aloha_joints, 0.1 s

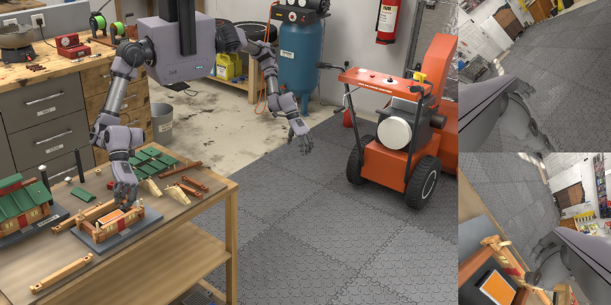R joints 11 31 108 16 -77 -20, 533 -473 867, 12 -47 -87, 95 31 -4, 24, tips 15 27 125, 22 66 126, 5 66 125, -11 40 66, -27 38 59. L joints -48 57 117 8 -30 50, 303 443 708, 0 0 -100, -100 0 0, 96, tips 15 12 123, 26 -105 124, 5 -106 125, -16 -106 122, -40 -102 103. Torso joints 374. Base. Camera 1783 -789 1755, -75 44 -49, 51 86 -1
[-0.840, 0.998, 2.037, 0.142, -0.516, 0.874, 1.00, 0.015, 0.012, 0.123, 0.026, -0.105, 0.124, 0.005, -0.106, 0.125, -0.016, -0.106, 0.122, -0.040, -0.102, 0.103, 0.200, 0.544, 1.890, 0.285, -1.343, -0.357, 0.25, 0.015, 0.027, 0.125, 0.022, 0.066, 0.126, 0.005, 0.066, 0.125, -0.011, 0.040, 0.066, -0.027, 0.038, 0.059, 0.374, 0.000, 0.000, 0.000]

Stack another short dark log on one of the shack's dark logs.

[-0.842, 1.000, 2.037, 0.140, -0.515, 0.877, 1.00, 0.015, 0.012, 0.123, 0.026, -0.105, 0.124, 0.005, -0.106, 0.125, -0.016, -0.106, 0.122, -0.040, -0.102, 0.103, 0.206, 0.544, 1.896, 0.286, -1.356, -0.356, 0.26, 0.015, 0.027, 0.125, 0.022, 0.067, 0.126, 0.005, 0.066, 0.125, -0.011, 0.040, 0.066, -0.027, 0.038, 0.060, 0.374, 0.000, 0.000, 0.000]
